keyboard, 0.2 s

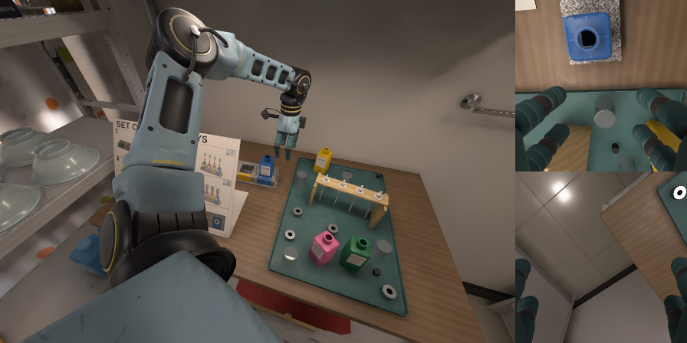R 505 252 39, 0 100 0, -58 0 82, 112, tips 19 -66 131, 19 66 131, -19 66 131, -19 -66 131. L 97 404 542, 0 100 -1, 36 1 93, 57, tips 19 36 131, 19 -36 131, -19 -37 131, -19 37 131. Base. Head 55 43. Camera 561, 0 69 73, 100 0 0

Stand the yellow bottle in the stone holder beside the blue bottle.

R> d2 f1 s1 L> d2 s1 B 2 -3 -5.2
